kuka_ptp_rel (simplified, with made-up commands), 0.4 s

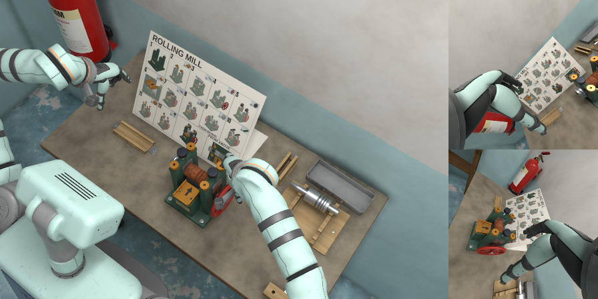R joints 115 85 -74 119 136 -73 27, 433 -147 309, 0 0 -100, 57 82 0, 81, tips 13 -10 103, 18 89 104, 3 89 105. L joints 139 81 -75 115 142 -116 104, 412 181 424, 0 0 -100, -100 0 0, 60, tips 13 11 103, 13 -88 104, 5 -37 63. Torso joints 198. Base. Camera 16 -444 1335, 40 31 -86, 60 -80 -1

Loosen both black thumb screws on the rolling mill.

R: GRIP(60.0)
R: SET_index({index_x -4.6, index_y 0.1, index_z -0.1})
R: SET_middle({middle_x 2.0, middle_y -47.8, middle_z -41.0})
L: GRIP(59.9)
